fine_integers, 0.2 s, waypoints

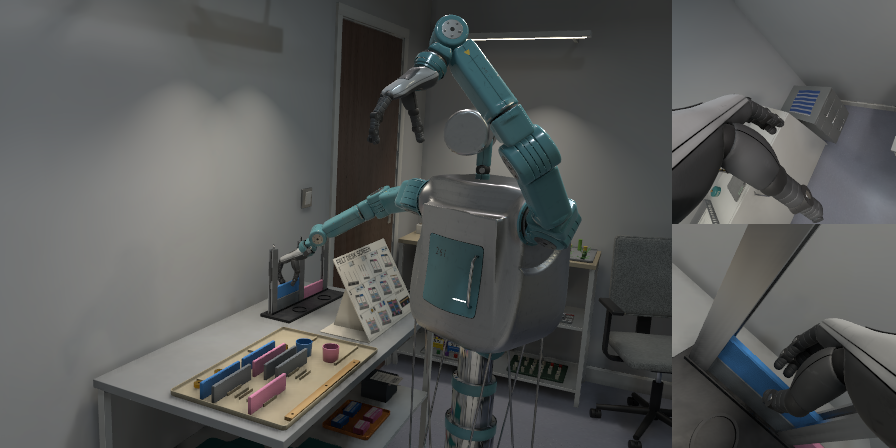R 172 -804 112, 6 -3 -100, 54 -84 5, 29, tips 15 25 124, 22 69 125, 4 69 125. L 479 184 705, 0 0 -100, -100 0 0, 96, tips 15 12 123, 21 -106 124, 4 -106 125. Base. Camera 1225 1107 750, -54 -82 -18, -84 55 4
17159,-80444,11202,29748,8664,736,2888,1530,2488,12415,2161,6867,12538,398,6885,12536,47852,18368,70517,22208,-22193,-44,9600,1520,1198,12310,2118,-10567,12424,410,-10621,12529,0,0,0

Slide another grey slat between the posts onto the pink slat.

17200,-80403,23779,29680,8642,532,2883,1567,2602,12387,2159,6889,12543,404,6836,12497,47795,18412,70541,22215,-22213,-1,9600,1520,1198,12310,2118,-10567,12424,410,-10621,12529,6,20,2
